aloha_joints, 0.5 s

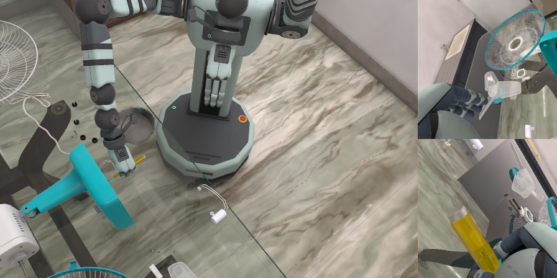R joints 123 31 19 92 3 -9 -67, 581 -235 54, 4 -9 -100, 76 65 -2, 0, tips 13 33 103, 15 40 103, 5 39 52, -9 36 47. L joints 157 -3 63 73 72 -36 -15, 484 -18 423, 0 0 -100, -100 0 0, 81, tips 13 10 103, 18 -89 104, 3 -89 105, -11 -90 102. Torso joints 637. Camera 1059 -27 1133, -51 3 -86, -13 99 11
[2.732, -0.058, 1.101, 1.269, 1.250, -0.636, -0.264, 1.00, 0.013, 0.010, 0.103, 0.018, -0.089, 0.104, 0.003, -0.089, 0.105, -0.011, -0.090, 0.102, 2.146, 0.550, 0.324, 1.607, 0.055, -0.156, -1.170, 0.00, 0.013, 0.033, 0.103, 0.015, 0.040, 0.103, 0.005, 0.039, 0.052, -0.009, 0.036, 0.047, 0.637]

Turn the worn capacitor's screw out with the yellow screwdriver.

[2.732, -0.059, 1.100, 1.268, 1.250, -0.636, -0.265, 1.00, 0.013, 0.010, 0.103, 0.018, -0.089, 0.104, 0.003, -0.089, 0.105, -0.011, -0.090, 0.102, 2.030, 0.805, 0.348, 1.702, -0.320, 0.048, -1.363, 0.00, 0.016, 0.061, 0.088, 0.020, 0.018, 0.090, 0.005, 0.038, 0.053, -0.009, 0.036, 0.047, 0.637]
